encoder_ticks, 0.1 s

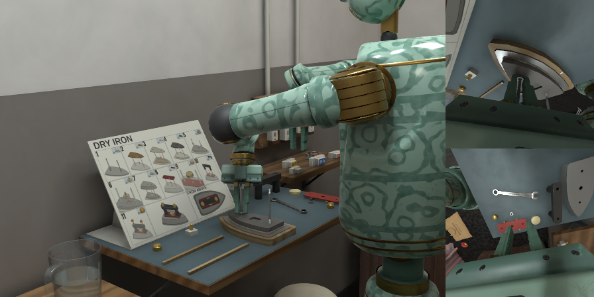R joints 94 61 -92 126 122 -106 21, 377 -248 182, 0 2 -100, 98 -20 -1, 28. L joints 82 2 -102 74 -139 121 144, 427 40 55, -14 37 -92, -93 -36 0, 12. Torso joints 373. Base. Camera -249 1285 525, 49 -84 -21, -87 -50 -3
3122,2741,1007,3484,3441,839,2283,28,2984,2071,890,2894,468,3426,3689,12,373,0,0,2048

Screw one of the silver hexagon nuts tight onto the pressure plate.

3122,2741,1007,3483,3441,839,2283,28,3026,2074,822,2999,446,3354,3523,8,373,0,0,2048
